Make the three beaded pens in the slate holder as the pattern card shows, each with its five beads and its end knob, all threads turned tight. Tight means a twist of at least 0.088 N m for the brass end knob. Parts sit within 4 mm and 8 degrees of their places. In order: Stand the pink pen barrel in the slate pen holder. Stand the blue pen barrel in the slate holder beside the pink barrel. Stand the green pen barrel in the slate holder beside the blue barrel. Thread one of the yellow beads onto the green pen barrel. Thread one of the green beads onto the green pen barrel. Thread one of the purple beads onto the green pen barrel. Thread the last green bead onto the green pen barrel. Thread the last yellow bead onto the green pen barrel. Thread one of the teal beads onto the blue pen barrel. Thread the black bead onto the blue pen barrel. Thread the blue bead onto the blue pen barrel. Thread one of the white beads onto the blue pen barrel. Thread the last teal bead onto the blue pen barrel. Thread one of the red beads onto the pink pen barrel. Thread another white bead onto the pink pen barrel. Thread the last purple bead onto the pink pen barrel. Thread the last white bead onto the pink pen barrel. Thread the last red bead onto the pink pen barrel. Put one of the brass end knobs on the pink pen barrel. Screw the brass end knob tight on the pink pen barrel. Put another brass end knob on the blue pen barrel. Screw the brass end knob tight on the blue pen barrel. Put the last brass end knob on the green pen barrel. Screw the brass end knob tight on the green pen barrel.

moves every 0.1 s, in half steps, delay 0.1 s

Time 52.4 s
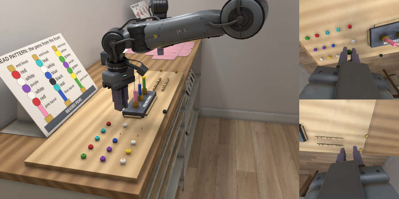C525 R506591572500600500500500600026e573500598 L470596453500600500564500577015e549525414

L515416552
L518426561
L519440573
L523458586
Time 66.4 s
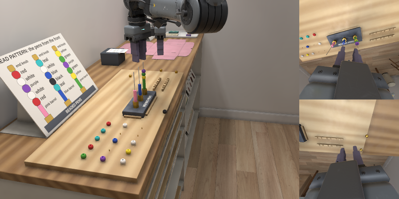C525 R506591572500600500500500600026e573500597 L481576498500600500564500576027e528525422

L458504402
L458508404
L458512402
L462522404
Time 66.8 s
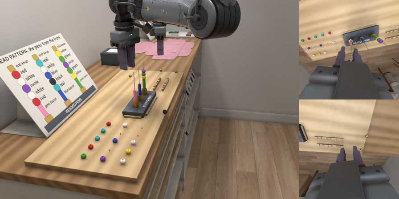C525 R506591572500600500500500600026e573500597 L471578476500600501564499576027e534526413

L461532408
L461540412
L461544412
L463546413
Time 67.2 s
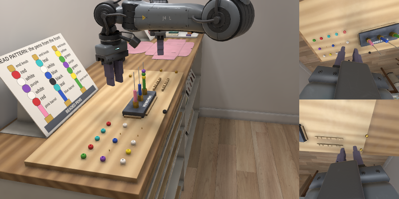C525 R506591572500600500500500600026e573500597 L462585456500600500565499576027e541526414

L463548415
L463548415
L461546414
L463546413
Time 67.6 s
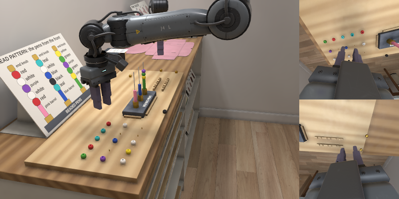C525 R506591572500600500500500600026e573500597 L454596436501600500565499576027e539526420

L463544415
L467540423
L472534436
L479522457
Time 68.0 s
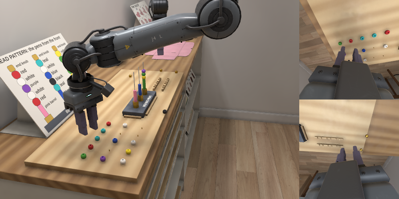C525 R506591572500600500500500600026e573500597 L446605418501600500564499576027e531526421

L487512474
L496506487
hold
L500500500
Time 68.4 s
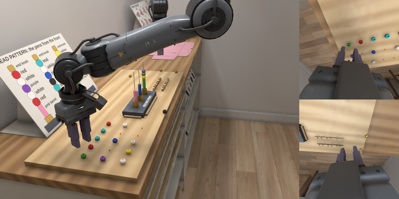C525 R506591572500600500500500600026e573500597 L444608413500600500565500576027e529525420

hold
L500502500
L500518500
L500534500
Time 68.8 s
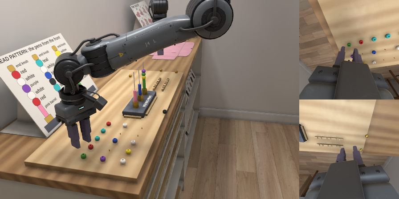C525 R506591572500600500500500600026e573500597 L444610413500600500564500576027e529525420

L498542502e480498512
L500546502
L500536502
L500524498
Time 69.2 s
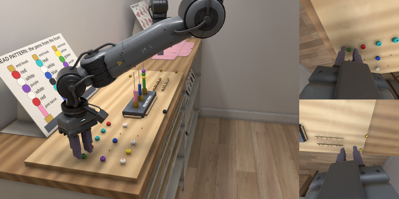C525 R506591572500600500500500600026e573500598 L443619413500600500564500577027e524525422

L500512500
hold
hold
L500500500500500500485
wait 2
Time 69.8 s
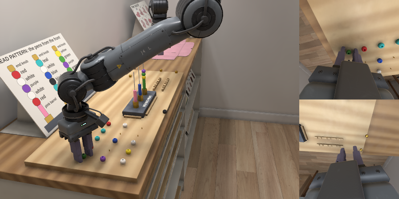C525 R506591572500600500500500600026e573500598 L443621413500600500564500576027e523525422

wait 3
L500500500500500500496
hold
hold
L502476502
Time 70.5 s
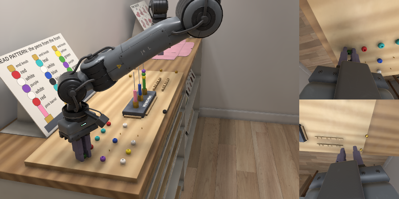C525 R506591572500600500500500600026e573500598 L443621413500600500564500576015e523525422

L505450511
L517444540
L530446568
L536446581
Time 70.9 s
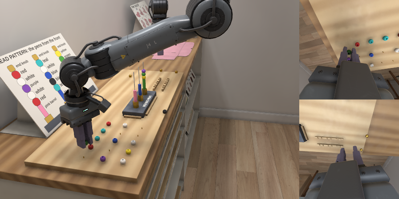C525 R506591572500600500500500600026e573500597 L447609422500600500564500576015e533526423

L536446581
L536448581
L535450585
L535448585
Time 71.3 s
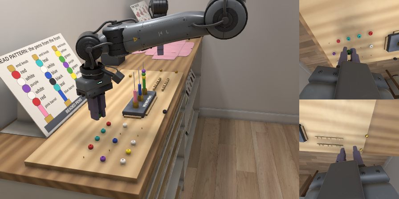C525 R506591572500600500500500600026e573500597 L455597440500600500564500576015e540526419

L536448583
L536448581
L536450581
L536452583
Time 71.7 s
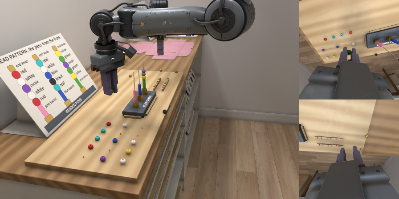C525 R506591572500600500500500600026e573500597 L463585458500600500564500577015e539526413

L535456585
L537464589
L539472592
L540482594
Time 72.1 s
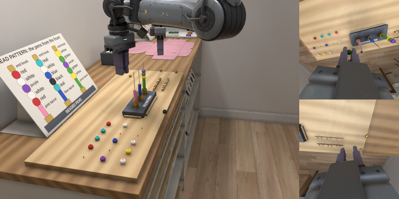C525 R506591572500600500500500600026e573500597 L472577478500600500564500577015e531526413

L540492596
L540496596
L538496594
L536496583
